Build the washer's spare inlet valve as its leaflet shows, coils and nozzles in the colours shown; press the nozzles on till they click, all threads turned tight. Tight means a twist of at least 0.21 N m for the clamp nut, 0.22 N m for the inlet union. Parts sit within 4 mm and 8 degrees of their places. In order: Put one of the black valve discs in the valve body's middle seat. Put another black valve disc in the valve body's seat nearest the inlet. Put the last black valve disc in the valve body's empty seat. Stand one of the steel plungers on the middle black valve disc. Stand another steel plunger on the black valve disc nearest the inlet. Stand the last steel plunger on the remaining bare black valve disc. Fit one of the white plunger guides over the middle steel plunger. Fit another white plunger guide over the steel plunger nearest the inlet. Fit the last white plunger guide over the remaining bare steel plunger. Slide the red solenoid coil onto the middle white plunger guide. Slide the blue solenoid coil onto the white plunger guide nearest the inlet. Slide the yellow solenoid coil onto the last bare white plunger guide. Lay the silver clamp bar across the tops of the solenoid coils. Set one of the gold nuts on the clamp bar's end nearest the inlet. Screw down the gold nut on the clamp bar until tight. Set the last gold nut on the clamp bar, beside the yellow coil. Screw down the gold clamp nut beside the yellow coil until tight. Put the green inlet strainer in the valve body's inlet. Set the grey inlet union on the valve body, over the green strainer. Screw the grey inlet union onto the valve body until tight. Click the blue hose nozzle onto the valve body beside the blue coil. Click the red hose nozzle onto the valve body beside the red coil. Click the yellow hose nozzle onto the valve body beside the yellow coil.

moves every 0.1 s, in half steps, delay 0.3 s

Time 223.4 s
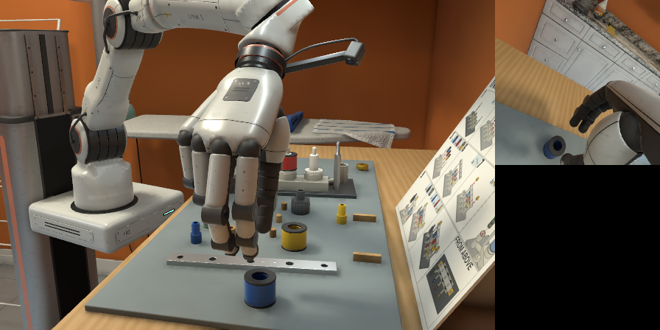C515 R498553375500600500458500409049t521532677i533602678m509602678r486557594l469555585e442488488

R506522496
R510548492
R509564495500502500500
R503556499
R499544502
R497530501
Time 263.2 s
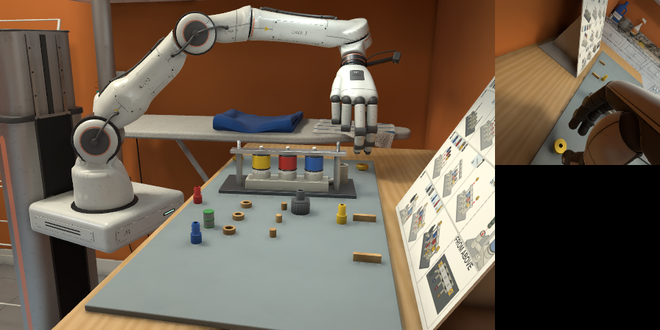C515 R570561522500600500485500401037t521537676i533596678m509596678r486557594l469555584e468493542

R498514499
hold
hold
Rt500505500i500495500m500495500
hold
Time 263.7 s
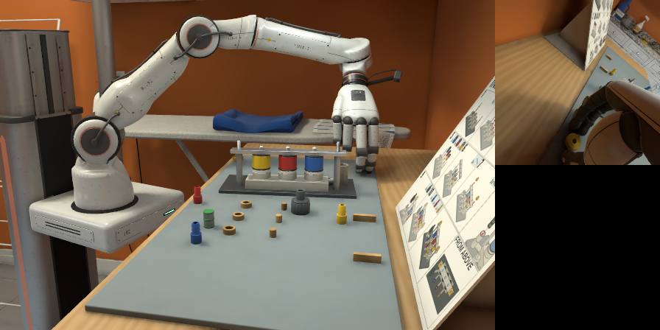C515 R571572522500600500484500401037t521537676i533596678m509596678r486557594l469555584e469494542

Rm500495500
Rt500504500i500494500m500495500
Ri500494500m500495500
Rt500504500i500494500m500495500
Rt500499500i500492499m500500499
R497502503i500492499m500501500
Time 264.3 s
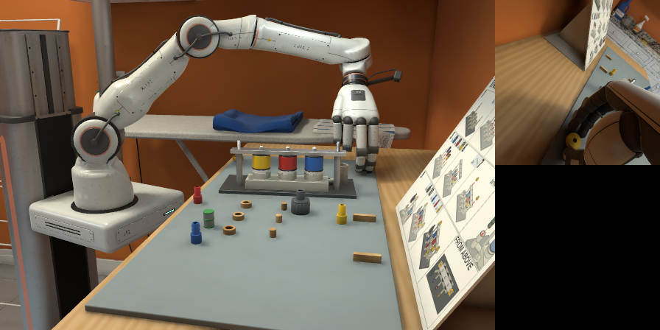C515 R571572521500600500484500401028t521542676i533592678m509590678r486557594l469555584e469494542

R497502503502500501500i500492499
Rt500503500i500497499m500499500
Rt501508499i499497499m500497499r500500498l501501499
Rt501512497i499496498m500495498r500500496l501501496
R497490501i499494498r500500496
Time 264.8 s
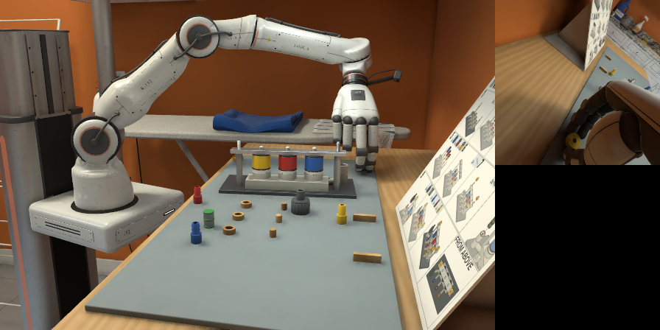C515 R571572521500600499484499401025t521542677i534586679m509589678r486557594l469555584e469494542

R496472500t501510497i499492497m500494498r500500496l501501496
R496444498i498493498r500500496l501501496
R498418499r500501496
R492408490r500501496l500501497
R480410471500498500500m500496499r500501496l500501497
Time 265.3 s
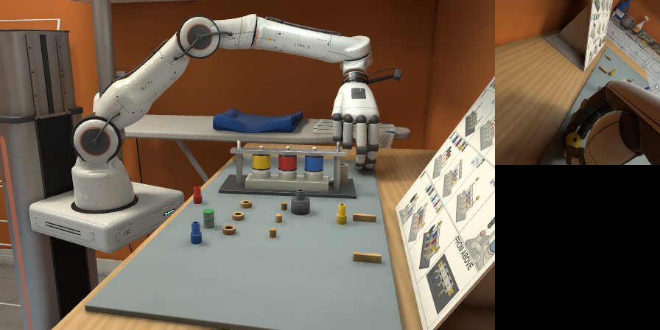C515 R571569522500600500484500401021t521545676i534586678m509588678r486557589l470556580e469494542

R468426446500496500500
R455450424500494500500r500501496l500501497
R447470410500494500500
R443482408500496500500
R445486409499496502500r499502499l500501499
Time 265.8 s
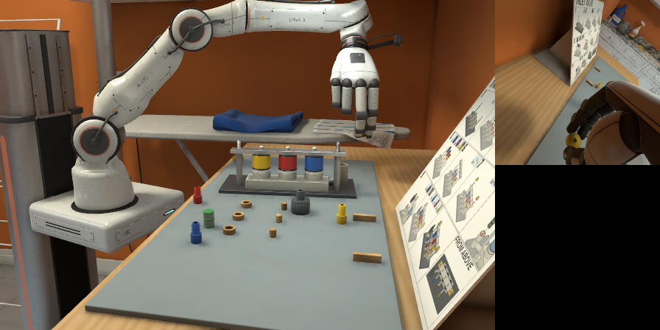C515 R568548516500600500486500401021t521544676i533586678m509587678r486558583l470558575e464489540

R447486410497494501500
R452488418
R457490430498498499500i499494498m499495498r500502499
R467492447500498500500
R476494462
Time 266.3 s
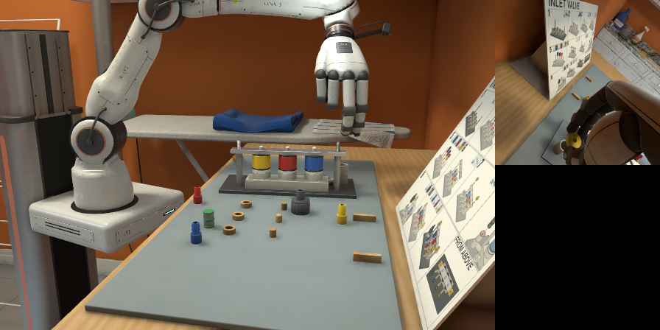C515 R554543491500600501491501400021t521544676i534586678m509587678r486560580l469560573e448477531

R484496477497500501500
R492498490
R495496496
hold
hold
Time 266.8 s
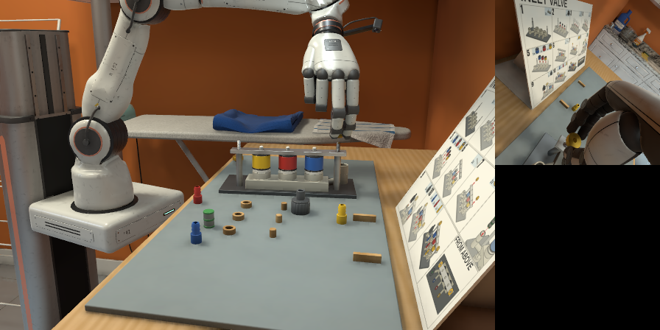C515 R546542478500600501493501400021t521544676i534586678m508587678r486561579l469560572e441474528

hold
R497504501
R498512499498500499500
R498518499
R497522501
R497520501
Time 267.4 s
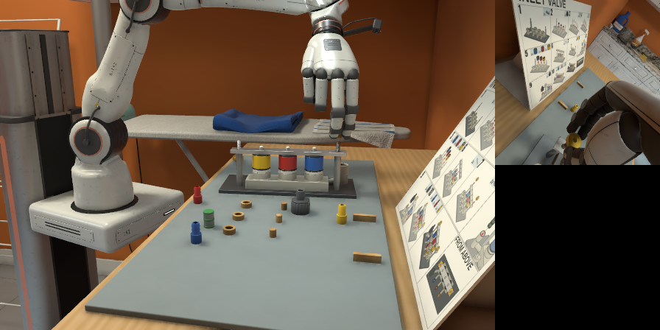C515 R546542478500600500493500400021t521544676i534586678m508587678r486561579l469560572e440474528

R496518498
R496512498
hold
hold
R498500499500526500500t501515496i499493498m500495498
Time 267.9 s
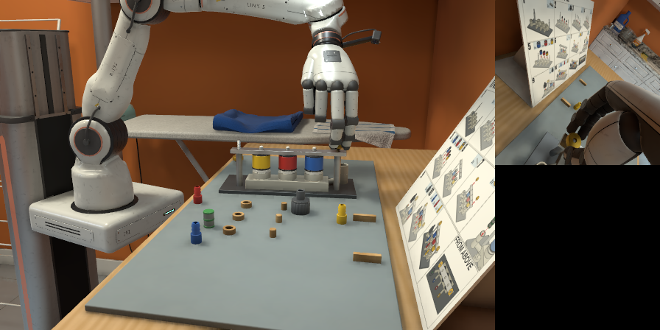C515 R546548478500600499493499400021t521544676i534585678m508586678r486561579l469560572e441474528

R498500499500552500500t501516496i499492498
R498500499502564501500m500494498
R498500499502564501500
R498500499501564503500
R498500499501560503500
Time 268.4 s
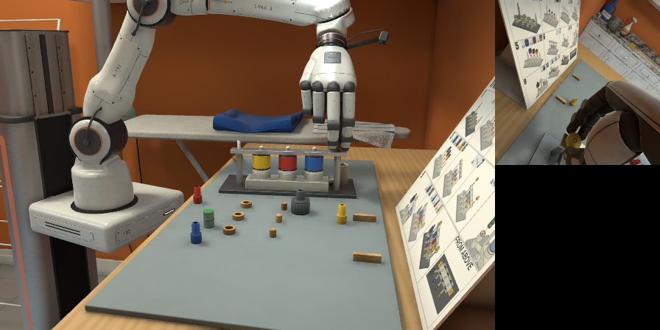C515 R546548478500600499469499405020t520544676i534585678m508586677r486561579l469560572e450479527

R498502499502538501500
hold
Rt504516496m500493497
hold
Rt503512497i499494498m500495498
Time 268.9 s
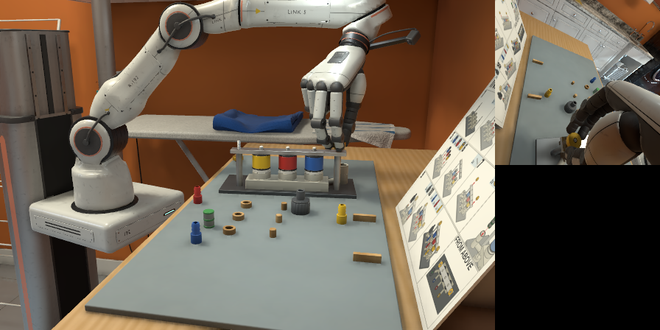C515 R546548478500600499430499429020t520544676i534585678m509587678r486561579l469560572e463489524

Rt500504499i500498499m500498499
Rt499500500i500501500m500501500
Rt499499500i500501500m500501500
Rt500498500i500502500m500502500
Rt500498500i500502500m500503500
Rt500494500i499507500m500506500r500499502l500499502
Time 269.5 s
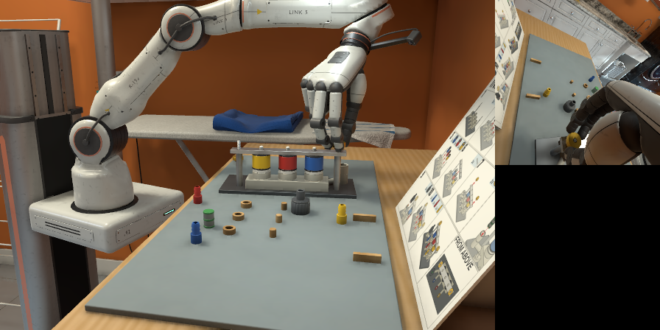C515 R546548478499600499429499429022t520543677i534586678m509588678r486561579l469560572e464490524

Rt501495500i499508500m500507500r500500505l500500504
Rt501497500m500504500r500497508l500498505
Rr500499504l501497508
R498496499500496500500r500496506
R498496499497472501500t501500500r500498507l501499503
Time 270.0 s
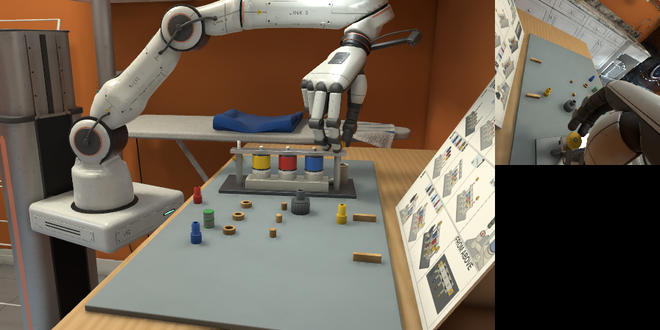C515 R546548478499600499429499429036t520537677i534594678m509595678r486561583l468559575e464490524

R496496498497446503500l501500502
R495494502495432502500r500500503l501500502
R496496500494428499500r500500501
R495496502492426498500l500499502
R495496502492426498500
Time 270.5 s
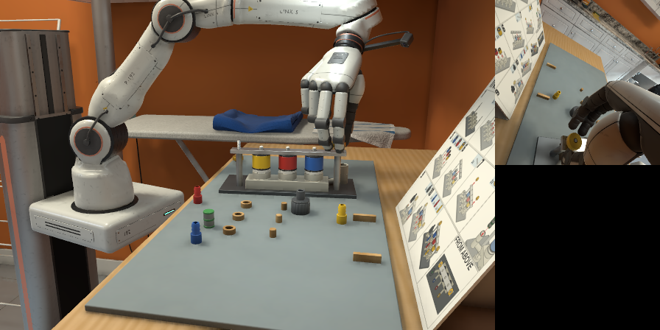C515 R546548478497600498451497413037t521537677i534595678m509595678r486557593l470556582e458485526

R497488501493428497500
R501478498494430495500
R498480499495452496500
R496490498497480497500
R498498499
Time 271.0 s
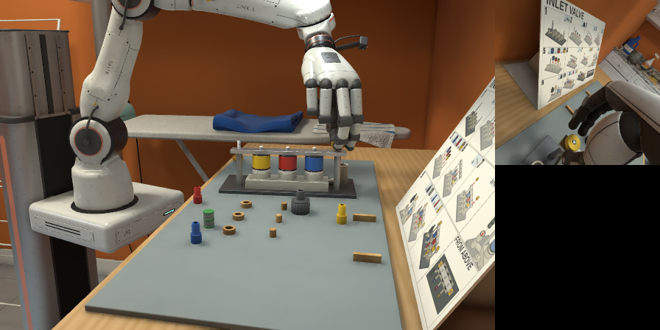C515 R546547477500600491518491402037t521537677i534595678m509595678r486557593l469555585e435472529

hold
hold
hold
R497504497
R498512495
R507510490
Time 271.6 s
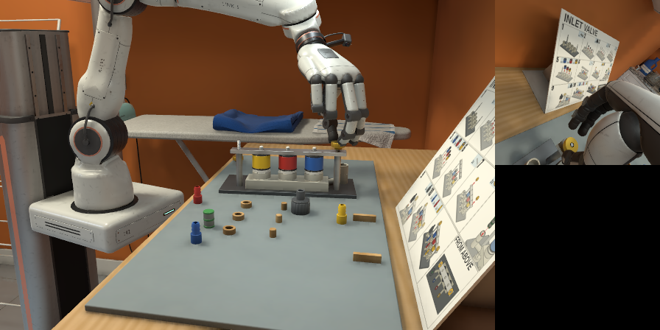C515 R546545477503599490532489406037t521537677i534595678m509595678r486557593l469555585e427469530

R516502485t500501500
R517498486t500504500
R516500490t501508499
R513500491t501510499
R512500488t501512498
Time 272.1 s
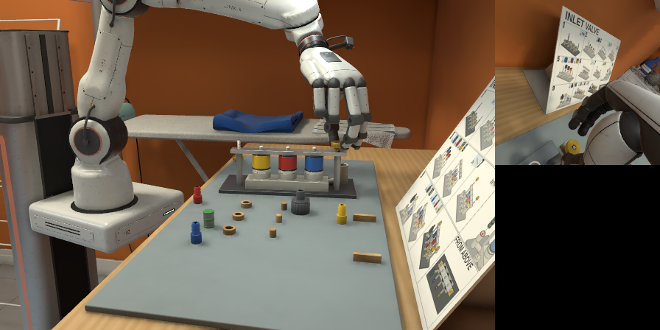C515 R549547476503599490532490406043t520531678i534595678m509595678r486557593l469555585e431470529

R509498486t500512498
R505498485t499512497
R503498484t497510498
R501498483
R499498482t495503499
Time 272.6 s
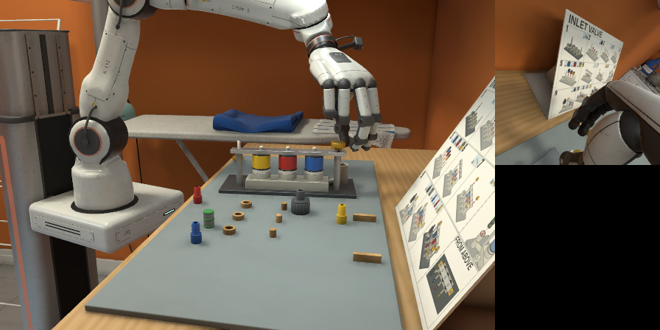C515 R552547474503599490532490406037t524537677i534595678m509595678r486557593l469555585e434471528

R496498485t496498500
R493496486t497496501
R491496487t498495501
R491498487t498494501
R488500488t498494501
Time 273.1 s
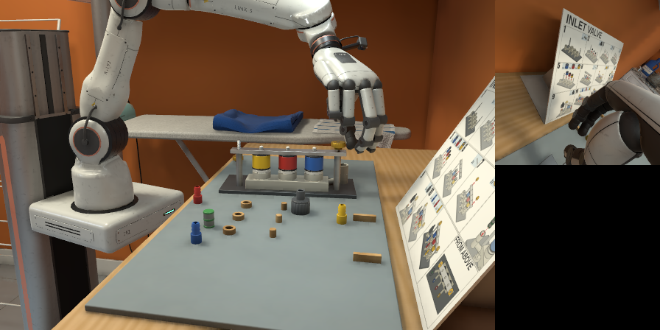C515 R553547470503599490532490406028t521546675i534595678m509595678r486557593l469555585e435472527

R486500491t498493501
R483500494t498493501
R482500496t499492501
R483500499t499492502
R482500501t498491502
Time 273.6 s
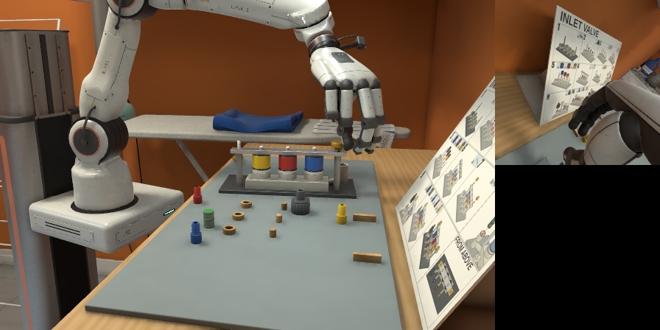C515 R551547466503599490532489406032t521542676i534595678m509595678r486557593l469555585e434471527

R482502505t498490502
R481502507t498489501
R484502510
R487502514t500488501
R488502516t502489502
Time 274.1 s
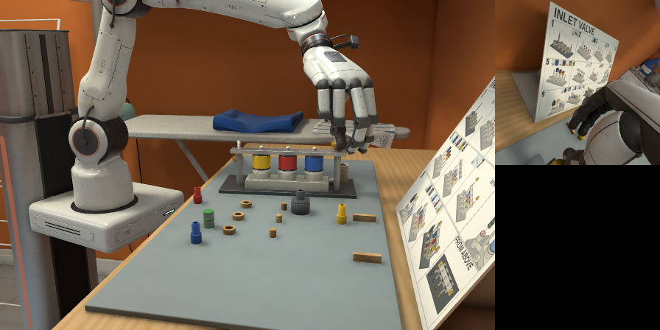C515 R547546466504599490532489406033t521541676i534595678m509595678r486557593l469555585e430470527

R492502518t504490502
R494502517t505493502
R499500517t506496501
R501498518t507498501
R503498517t508501500
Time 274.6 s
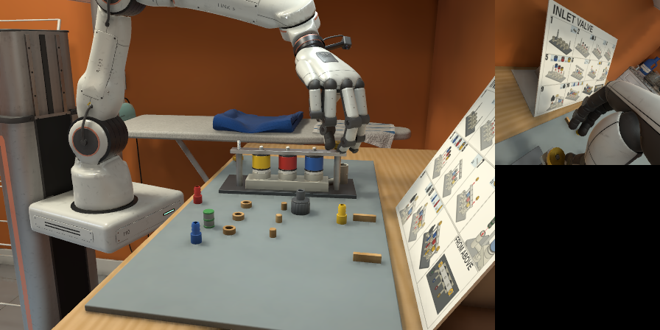C515 R544547468503599490532489406040t516534677i534595678m509595678r486557593l469555585e427469528

R506498516t509503500
R509498515t509505499
R512498512t508508499
R514498509t508510499
R515498507t507512499
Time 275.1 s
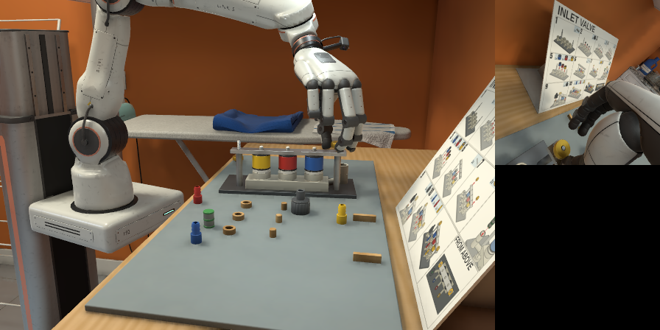C515 R544547472503599490533489406045t518529678i534595678m509595678r486557593l469555585e426469529

R516498503t505513498
R515498500t503514498
R514496498t501515497
R513496495t499514497
R513496491t497513497
